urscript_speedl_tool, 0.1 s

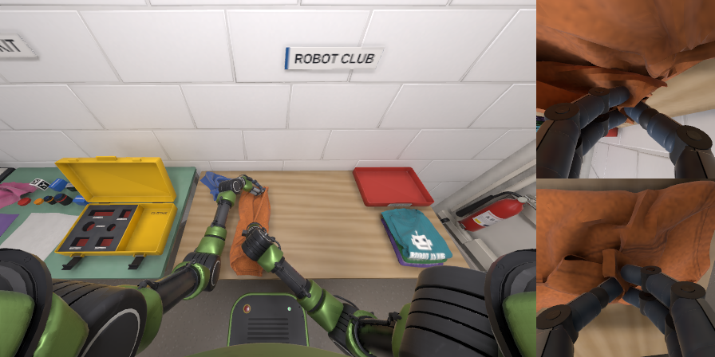R -81 789 251, -23 97 0, -7 -2 -100, 0, tips 0 -10 145, 12 4 146, -12 3 147. L -35 812 556, 69 71 16, -28 5 96, 0, tips 0 7 145, 12 -5 146, -12 -5 147. Base. Head 0 52. Camera 856, 0 79 61, 100 0 0

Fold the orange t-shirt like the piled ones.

speedl(in_tool([0.045, 0.007, -0.091, 0.01, 0.09, 0.01]), a=5) # right
rq_move(254) # right
set_thumb([0.000, 0.000, 0.000]) # right
set_index([0.000, 0.000, 0.000]) # right
set_middle([0.000, 0.000, 0.000]) # right
speedl(in_tool([-0.067, -0.016, -0.012, 0.05, 0.03, 0.07]), a=5) # left
rq_move(255) # left
set_thumb([0.000, 0.000, 0.000]) # left
set_index([0.000, 0.000, 0.000]) # left
set_middle([0.000, 0.000, 0.000]) # left
set_base([0.000, 0.000, 0.00])
set_head([0.00, 0.00])
